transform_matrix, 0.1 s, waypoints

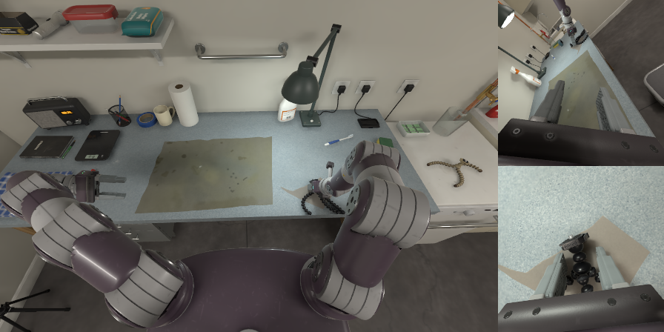R 474 -324 26, 48 2 -88, -1 -100 -3, 46. L 378 428 229, 8 -94 -32, -60 21 -77, 50. Camera 16 -1 848, 58 -2 -81, -3 -100 0
right matrix: 0.876 -0.010 0.482 0.474 -0.021 -1.000 0.019 -0.324 0.481 -0.027 -0.876 0.026; gripper: 0.046
left matrix: -0.795 -0.600 0.083 0.378 -0.257 0.211 -0.943 0.428 0.549 -0.771 -0.322 0.229; gripper: 0.050

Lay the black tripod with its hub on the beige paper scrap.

right matrix: 0.874 0.003 0.485 0.474 -0.009 -1.000 0.022 -0.324 0.485 -0.024 -0.874 0.028; gripper: 0.052
left matrix: -0.797 -0.599 0.080 0.378 -0.255 0.213 -0.943 0.428 0.548 -0.772 -0.323 0.229
